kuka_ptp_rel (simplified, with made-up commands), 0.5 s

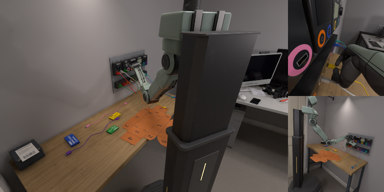R joints 2 37 82 -21 -79 68, 833 -77 177, 42 21 -88, 43 -90 0, 0, tips 21 42 130, 24 70 132, 8 54 76, -14 51 67. Torso joints 647. Base. Camera -448 382 689, 82 -35 -45, -39 -92 0

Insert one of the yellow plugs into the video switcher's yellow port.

PTP_REL {A1 -0.13, A2 1.17, A3 -2.14, A4 0.79, A5 1.01, A6 -0.49}
GRIP(0.0)
SET_base({forward -0.1, left 0.0, turn_left -0.05})
